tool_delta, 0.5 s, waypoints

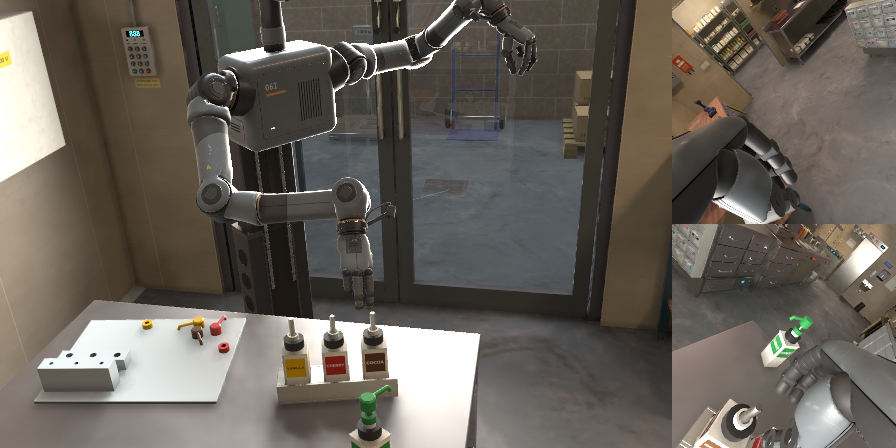R 5 793 1279, 0 100 -2, 0 -2 -100, 38, tips 16 20 124, 26 74 124, 6 74 124, -13 40 67. L 465 476 1893, 0 100 0, -87 0 49, 5, tips 17 -36 124, 24 -57 125, 6 -57 125, -13 -40 67. Base. Camera 1906, -3 43 90, 100 7 0

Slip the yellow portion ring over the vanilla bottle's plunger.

R329416537501499549504t500498500i500502500m500502500r500500499 L500501500500500500501t500500500i500500500m500500500r500500500 B500500500
